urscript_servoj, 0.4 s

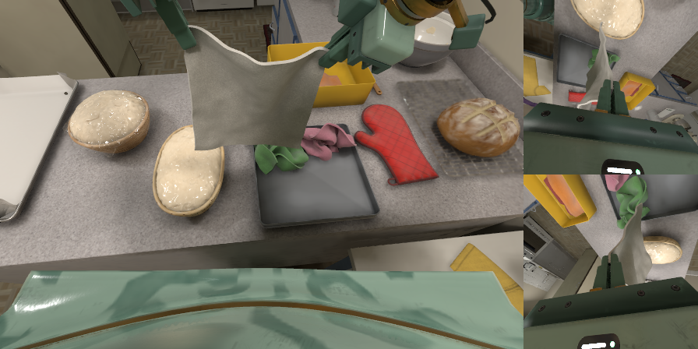R joints 84 40 -56 128 113 -114 31, 427 -101 348, 47 33 -82, -88 11 -46, 3. L joints 97 32 -59 113 145 -136 59, 410 103 388, 24 -17 -95, 94 30 18, 3. Torso joints 429. Base. Head 0 60. Camera 105 0 549, 50 0 -87, 0 -100 0
servoj([1.4674, 0.6984, -0.9724, 2.2316, 1.9688, -1.9957, 0.5335]) # right
rq_move(248) # right
servoj([1.6951, 0.5598, -1.0329, 1.9799, 2.5223, -2.3706, 1.0223]) # left
rq_move(247) # left
set_torso([0.429])
set_base([0.000, 0.000, 0.0000])
set_head([0.0017, 1.0485])

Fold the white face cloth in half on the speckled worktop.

servoj([1.6610, 0.5868, -1.0907, 2.1552, 2.0858, -2.1209, 0.6073]) # right
rq_move(247) # right
servoj([1.6473, 0.6487, -0.9861, 2.1237, 2.3895, -2.3790, 0.8285]) # left
rq_move(243) # left
set_torso([0.428])
